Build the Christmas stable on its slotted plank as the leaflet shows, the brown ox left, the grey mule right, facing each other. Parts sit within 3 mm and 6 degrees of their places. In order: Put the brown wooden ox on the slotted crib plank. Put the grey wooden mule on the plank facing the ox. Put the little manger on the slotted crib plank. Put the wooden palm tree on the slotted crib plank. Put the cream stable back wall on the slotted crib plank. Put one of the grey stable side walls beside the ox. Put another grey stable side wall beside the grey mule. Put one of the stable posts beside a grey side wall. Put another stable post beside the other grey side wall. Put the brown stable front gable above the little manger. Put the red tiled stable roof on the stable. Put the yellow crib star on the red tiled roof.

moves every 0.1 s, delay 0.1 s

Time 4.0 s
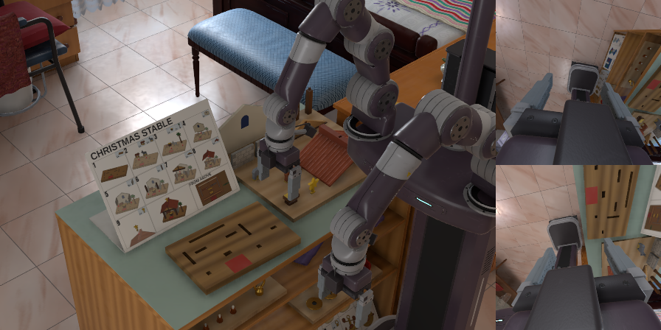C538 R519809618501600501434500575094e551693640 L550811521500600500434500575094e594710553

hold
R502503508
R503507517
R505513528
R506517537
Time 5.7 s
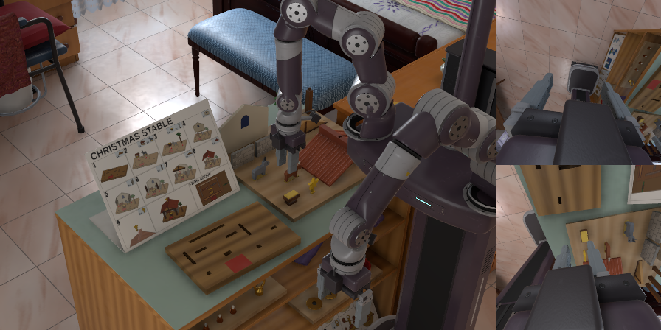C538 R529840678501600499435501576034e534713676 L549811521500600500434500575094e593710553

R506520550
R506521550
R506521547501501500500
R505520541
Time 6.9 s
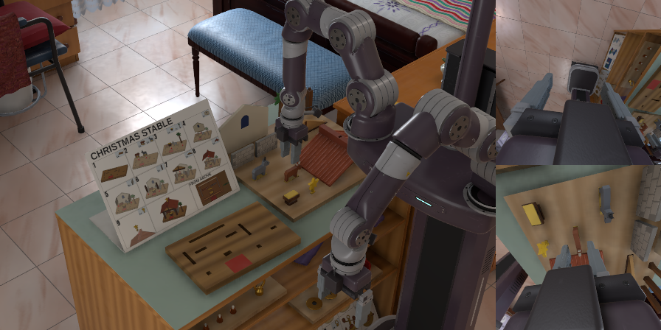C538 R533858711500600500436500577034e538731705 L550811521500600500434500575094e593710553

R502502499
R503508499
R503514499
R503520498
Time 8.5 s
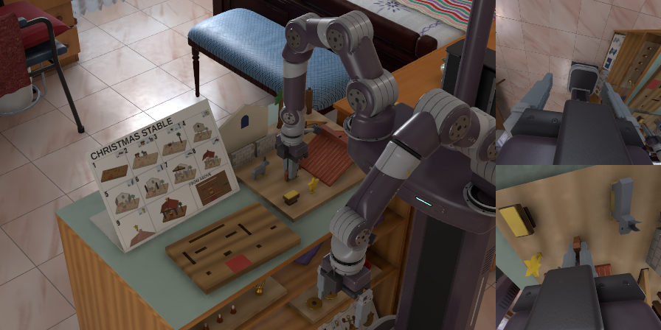C538 R533873710500600500436500577011e539746704 L550811521500600500434500575094e593710553

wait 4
R502498500
hold
hold
hold
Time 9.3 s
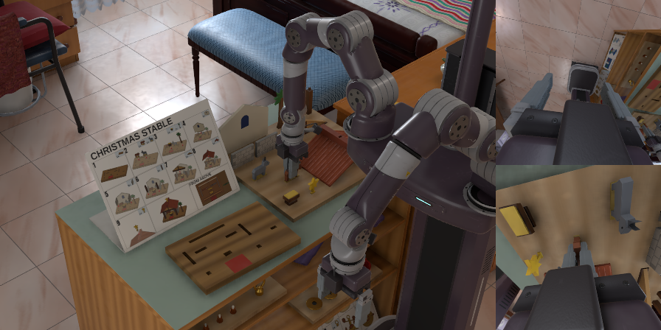C538 R534873710500600500436500577011e539746704 L550811521500600500434500575094e593710553

hold
R501494500
R501487499
R499481496
R495479492
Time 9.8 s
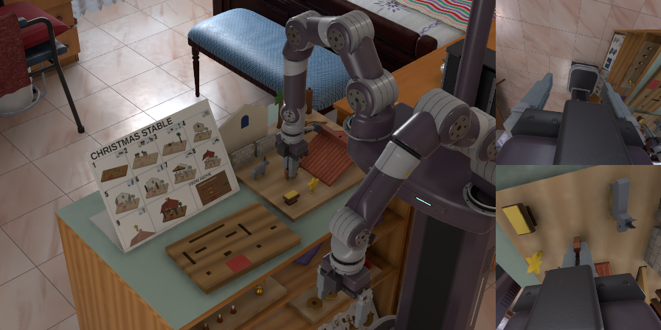C538 R533871710500600500436500577011e539744704 L550811521500600500434500575094e593710553

R486482481
R477486469
R470491461
R467495457499501501500
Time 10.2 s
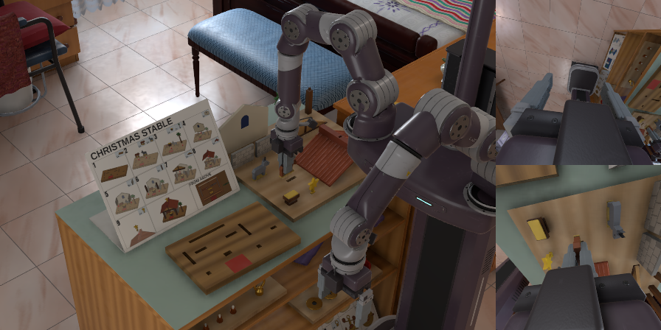C538 R527863703501600500436500577011e535737697 L550811522500600499434500575094e593710553

R467497456
R468498456
R469498457
R469498457499501501500
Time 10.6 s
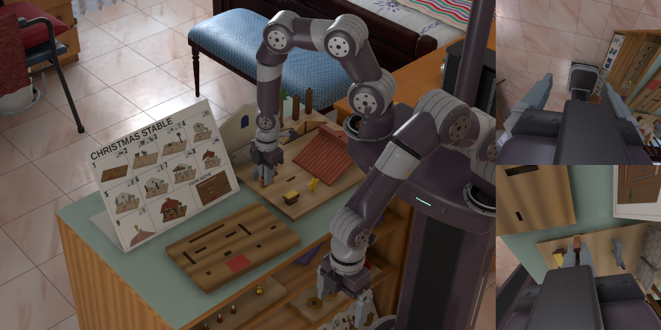C538 R512861686501600500437500578011e522735682 L549811521500600499434500575094e593710553

R469498457e468499465 Le500500501
R469499456
R469499456499501500500
R469498456
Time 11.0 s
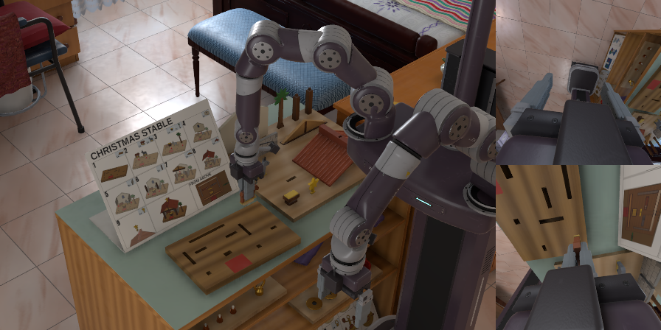C538 R498860669500600501438500578011e511734667 L550811521500600499434500575094e594710553

R467497457
R467496457500501501500
R467497457
R466497457
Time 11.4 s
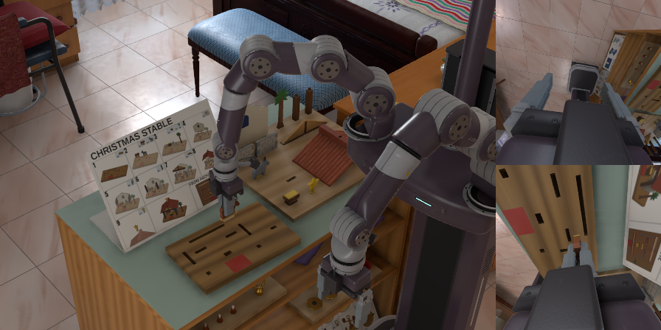C538 R484860651501600501439500579011e507736652 L550811521500600499434500575094e594710553

R468499460499501500500
R472501464
R480504474
R488505484
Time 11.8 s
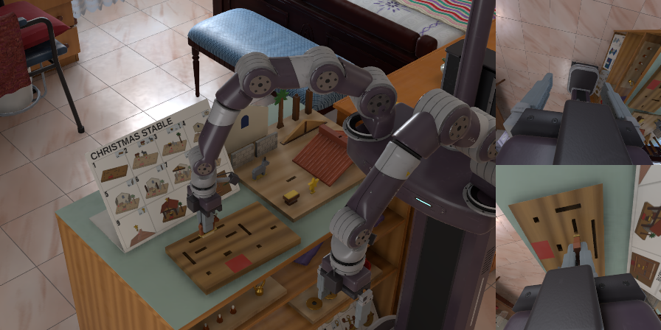C538 R471860635501600501440500580011e506742642 L550811521500600500434500575094e594710553

R495504493
hold
hold
hold
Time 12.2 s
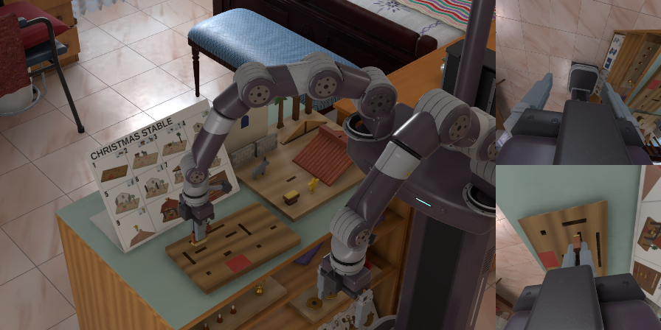C538 R467862630501600501440500580011e505746639 L550811521500600500434500575094e594710553

R501505501
R501512502
R501515503
R501513503
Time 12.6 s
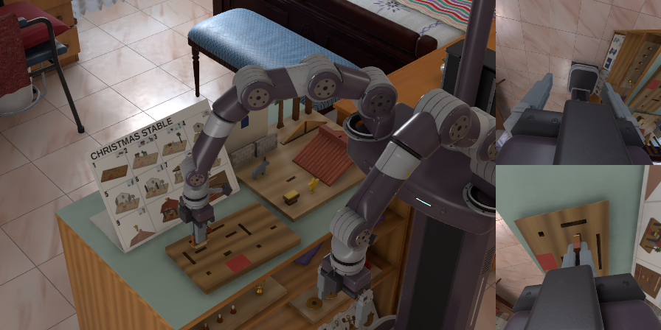C538 R467865631501600501440500580011e504748640 L550811521500600500434500575094e594710553

R501510502
R501507500
R501506500
R501506500
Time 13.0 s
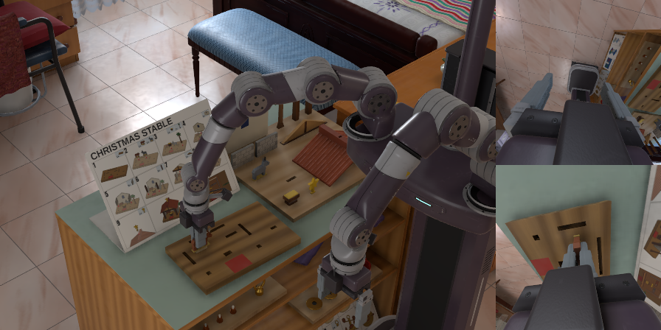C538 R467870631501600501440500580011e503753640 L550811521500600500434500575094e594710553

R501506500
R501505500
R501502500
hold
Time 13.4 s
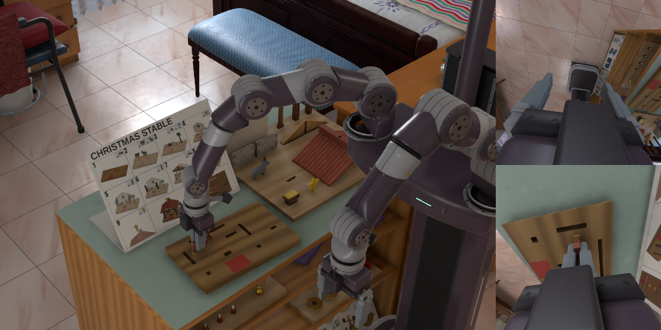C538 R467872631501600500440500580011e503755640 L550811521500600500434500575094e594710553

hold
R501501500500500500517
hold
hold
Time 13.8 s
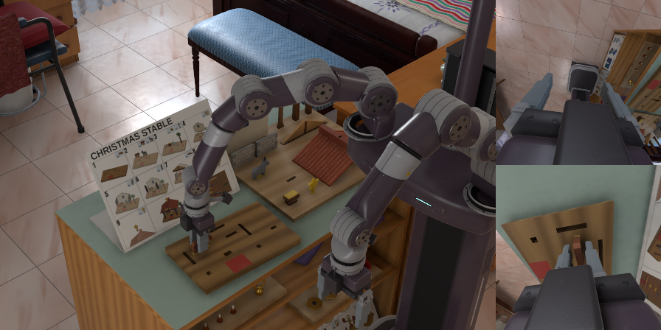C538 R467872631501600500440500580028e503755640 L550811521500600500434500575094e594710553

hold
hold
R501492500
R501483500
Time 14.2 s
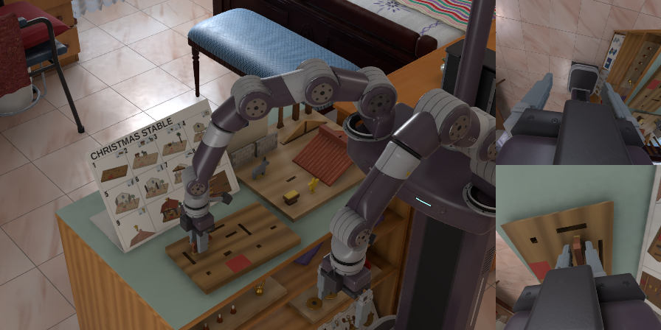C538 R467872631501600500440500580028e503755640 L550811521500600500434500575094e594710553

R502471501
R504463504
R509463514
R514468526500499500500
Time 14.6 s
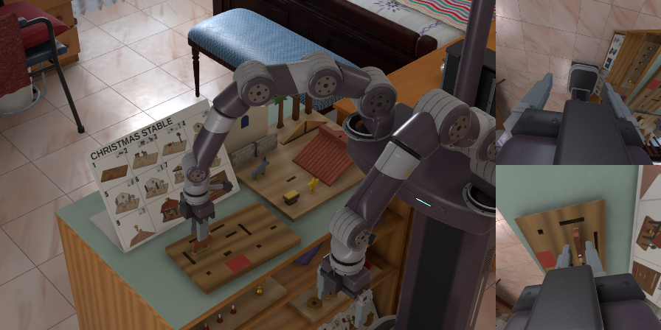C538 R468860632500600500440500580028e505746641 L550811521500600500434500575094e594710553

R520479538
R524490547500499499506
R527497550
R527500551
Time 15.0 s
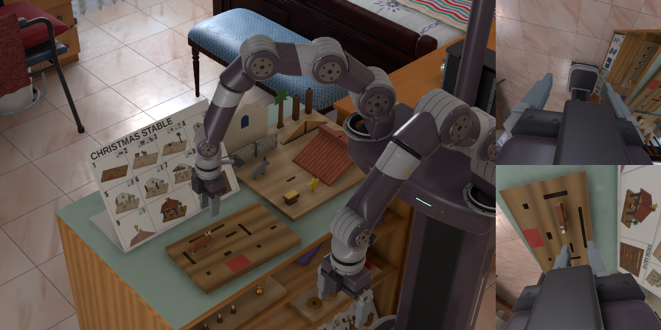C538 R476853649500600500439500579034e508734650 L550811521500600500434500575094e594710553

R527501551501499500500
R527501551
R528501550
R528501551
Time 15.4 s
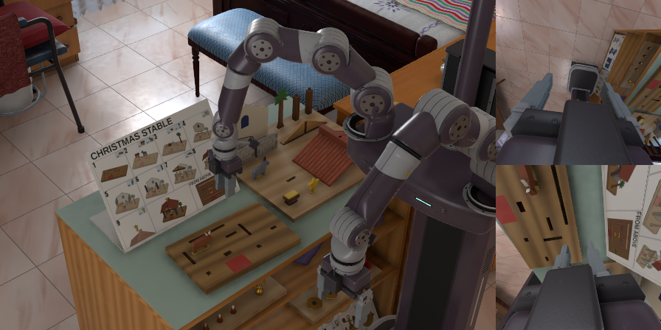C538 R486853670499600499438500578034e510730665 L550811521500600500434500575094e594710553

R527501551501499500500
R527501551
R528501551
R527501551
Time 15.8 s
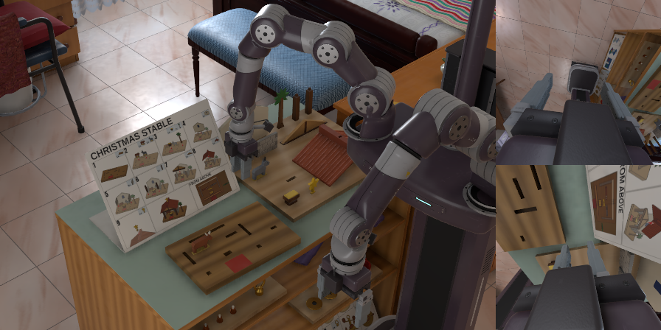C538 R497854690499600499437500578034e515729681 L550811521500600500434500575094e594710553

R526503548501499499500
R524505543
R518507531
R512508519
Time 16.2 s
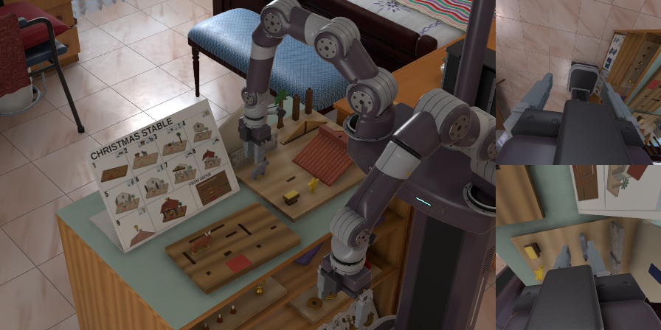C538 R506856709500600499436500577034e522731696 L550811521500600500434500575094e594710553

R506505509
hold
hold
hold
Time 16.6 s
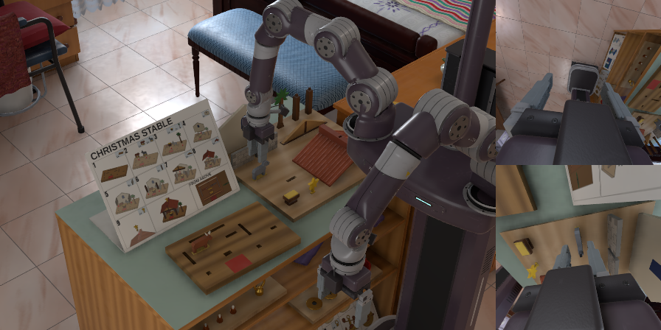C538 R508858712500600500436500577034e524733700 L550811521500600500434500575094e593710553

R502505500
R503512501
R502519501
R501523500
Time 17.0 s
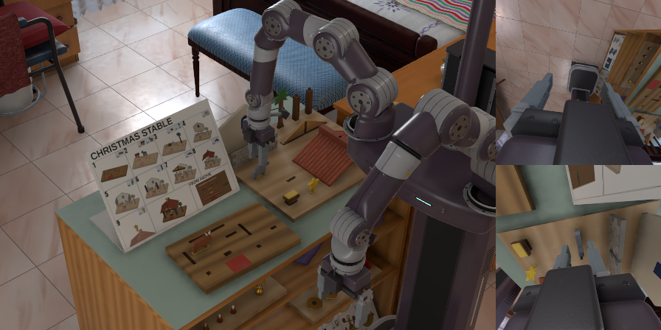C538 R509861713500600500436500577034e523735701 L550811521500600500434500575094e593710553

R501524500500499500500
R501522500
R501516500
R501510500
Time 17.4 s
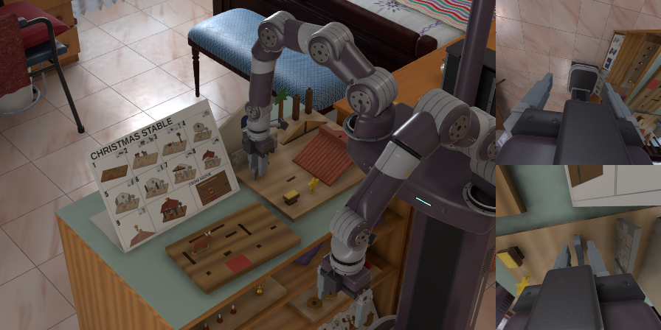C538 R509871713501600499436501576034e521745703 L550811521500600500434500575094e593710553

R501504500
hold
hold
R501499500500500500466
hold
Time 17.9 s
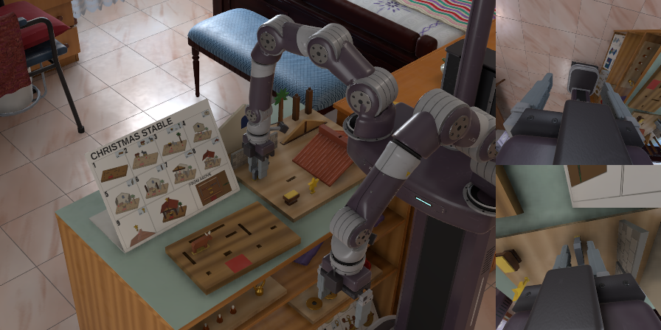C538 R509873712500600500436500576034e520747703 L550811521500600500434500575094e594710553

hold
hold
R502499500
hold
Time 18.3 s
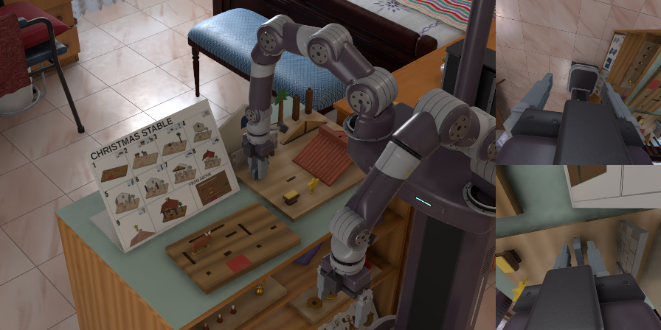C538 R509874713500600500436501576025e520748703 L550811521500600500434500575094e593710553

hold
hold
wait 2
R501493500
R501486499
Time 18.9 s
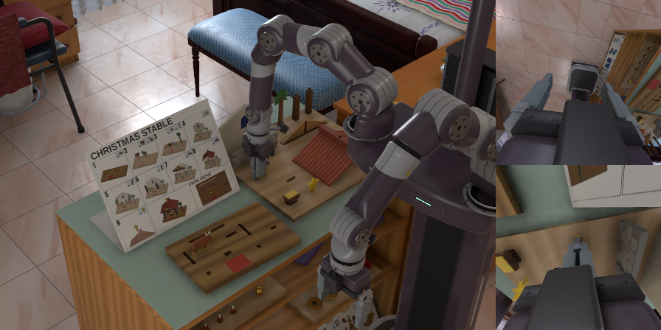C538 R509873713501600500436501576011e521748703 L550811521500600500434500575094e593710553

R500477497
R500472494500503501500
R497474488499513501500
R496479481499525500500
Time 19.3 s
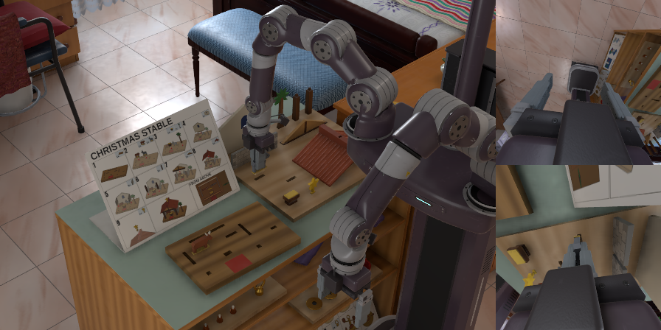C538 R508864711499600500439499579011e522740701 L550811521500600500434500575094e593710553

R495486477499532500500
R494492477499535500500
R494496477499536500500
R494498476499536500500
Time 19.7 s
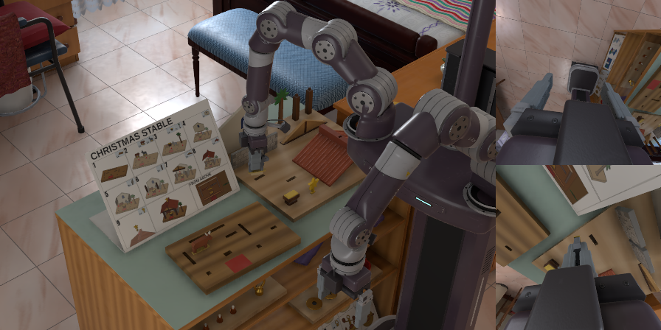C538 R505859702500600500481500598011e520733694 L550811521500600500434500575094e593710553

R494499476500536500500
R494500477500536501500
R494501476500537501500
R495501476499537500500
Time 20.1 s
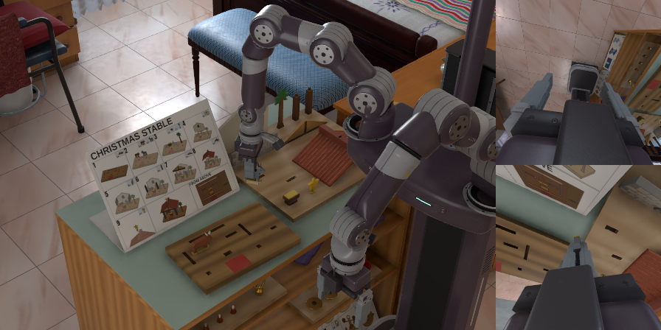C538 R503859692499600500533500594011e515733687 L550811521500600500434500575094e593710553

R493500477499536500500
R493500477500536500500e493500479
R493499476500536500500e498502477 Le500500499
R493499477500536500500e502503476 Le499500500
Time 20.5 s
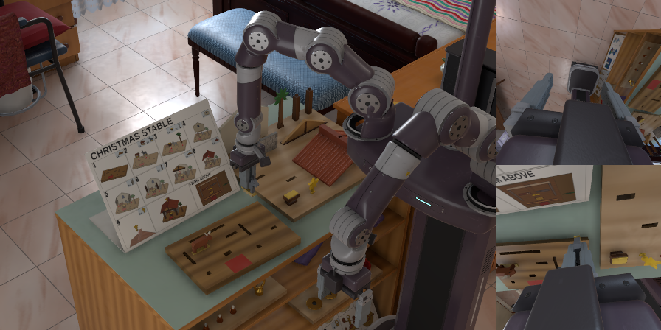C538 R500860682499600500577500564011e511733680 L550811521500600500434500575094e594710553

R493499477500536500500e502503477 Le499500501
R494500476500536500500e501503477 Le500500500
R494500476500537500500e499502478
R495500476500537500500e500503479 Le500500500
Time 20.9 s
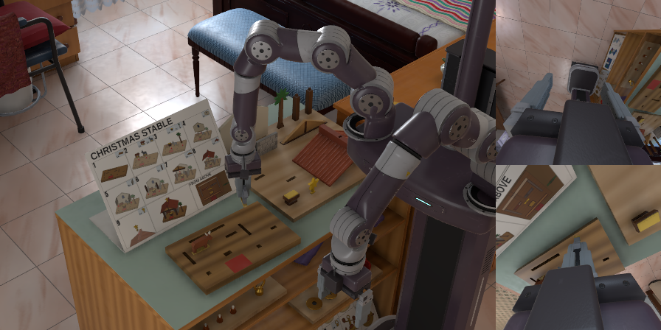C538 R497861672500600501599500517011e511734670 L550811521500600500434500575094e593710553

R495501476500537500500
R495501476500536501500
R495501476499536501500
R495501476499536501500
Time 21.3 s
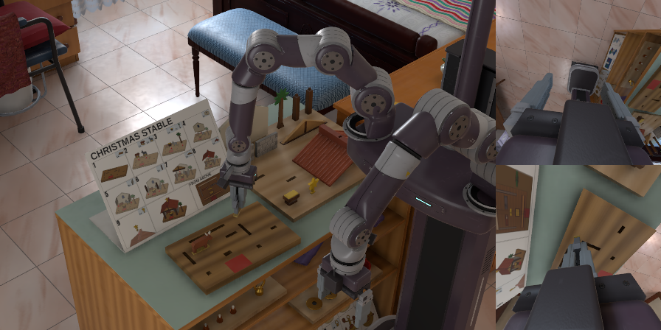C538 R494861662500600502594500465011e511736661 L550811521500600500434500575094e593710553

R495503476499536500500
R495504476500534500500
R496506479500523500500
R497507484499512500500
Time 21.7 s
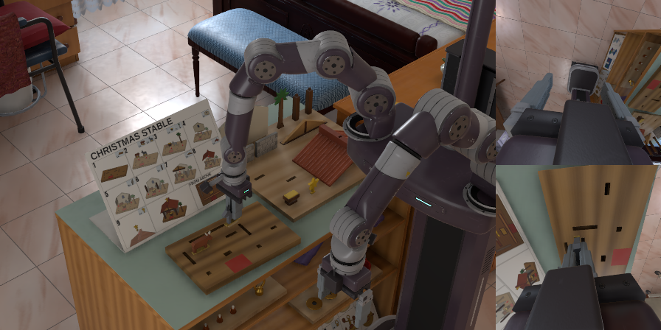C538 R491863652501600501565500424011e510738654 L550811521500600500434500575094e593710553

R498504491
R500501497500501501500
hold
hold
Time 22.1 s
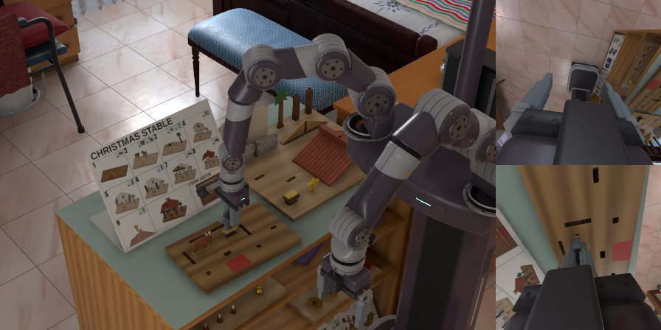C538 R491865649501600501560500420011e510740650 L550811521500600500434500575094e594710553

hold
R501504501499500500500
R501509501
R502509501
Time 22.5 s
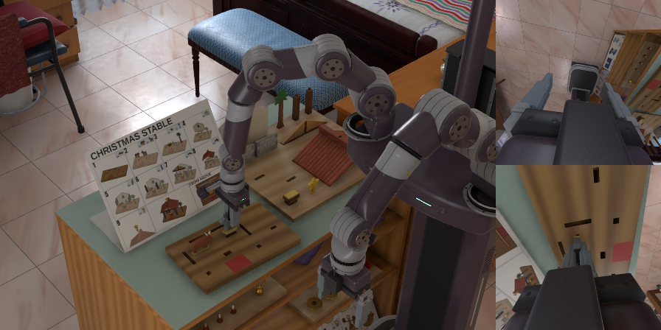C538 R491867649501600500560500420011e509741650 L550811521500600500434500575094e594710553

R502506501
R501506500
R501507500
R501506500
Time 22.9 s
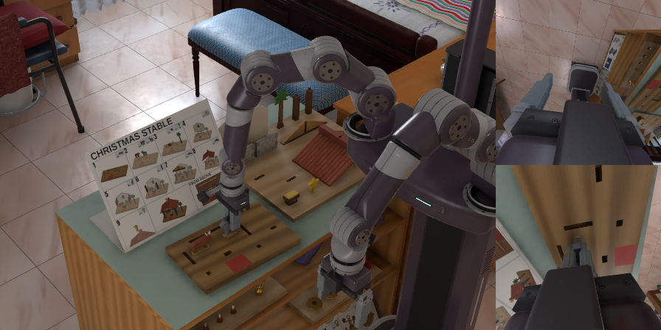C538 R491870649501600500560499420011e508744651 L550811521500600500434500575094e594710553

R501505500
hold
hold
hold
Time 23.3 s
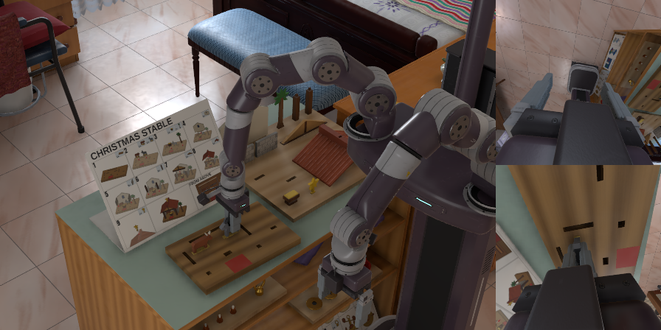C538 R491872649501600500560500420011e508746651 L550811521500600500434500575094e593710553

hold
R501501500499500500517
hold
hold
